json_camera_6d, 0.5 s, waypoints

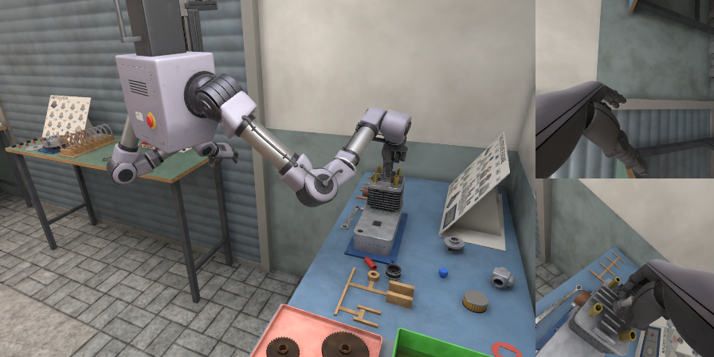R 411 -26 1196, 5 90 43, 35 -42 84, 14, tips 12 33 123, 22 60 125, 5 62 125, -12 43 56, -28 40 51. L -204 -72 1612, -20 42 89, -89 30 -34, 96, tips 15 12 123, 26 -105 124, 5 -106 125, -16 -106 122, -40 -102 103. Base. Camera 707, -6 -91 -42
{"right": {"position": [0.411, -0.026, 1.196], "rotation": [-0.936, -0.104, 0.337, 0.348, -0.416, 0.840], "gripper": 0.014, "thumb": [0.012, 0.033, 0.123], "index": [0.022, 0.060, 0.125], "middle": [0.005, 0.062, 0.125], "ring": [-0.012, 0.043, 0.056], "little": [-0.028, 0.040, 0.051]}, "left": {"position": [-0.204, -0.072, 1.612], "rotation": [0.412, 0.857, -0.310, -0.889, 0.305, -0.341], "gripper": 0.096, "thumb": [0.015, 0.012, 0.123], "index": [0.026, -0.105, 0.124], "middle": [0.005, -0.106, 0.125], "ring": [-0.016, -0.106, 0.122], "little": [-0.040, -0.102, 0.103]}, "base": [0.000, 0.000, 0.000]}

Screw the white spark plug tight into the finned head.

{"right": {"position": [0.412, -0.027, 1.195], "rotation": [-0.935, -0.105, 0.340, 0.352, -0.415, 0.839], "gripper": 0.021, "thumb": [0.011, 0.028, 0.122], "index": [0.022, 0.065, 0.124], "middle": [0.005, 0.067, 0.125], "ring": [-0.012, 0.043, 0.056], "little": [-0.028, 0.040, 0.051]}, "left": {"position": [-0.204, -0.071, 1.611], "rotation": [0.413, 0.857, -0.310, -0.889, 0.305, -0.341], "gripper": 0.096, "thumb": [0.015, 0.012, 0.123], "index": [0.026, -0.105, 0.124], "middle": [0.005, -0.106, 0.125], "ring": [-0.016, -0.106, 0.122], "little": [-0.040, -0.102, 0.103]}, "base": [0.000, 0.000, 0.000]}
